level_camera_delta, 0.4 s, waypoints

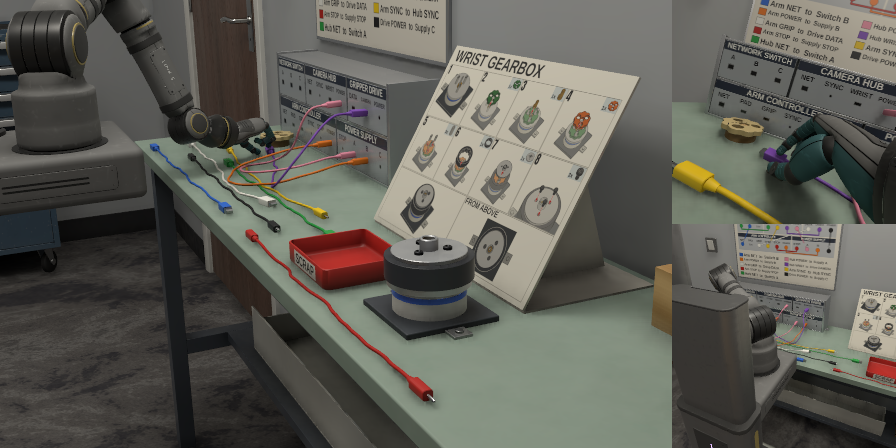R -170 406 1879, 22 72 66, 85 -47 23, 6, tips 13 27 104, 13 53 105, 6 37 63. Base. Camera 1224, -1 30 96, 100 4 0

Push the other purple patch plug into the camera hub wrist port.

R509500503500500500502t498498500i500500500m500500499 B500500500
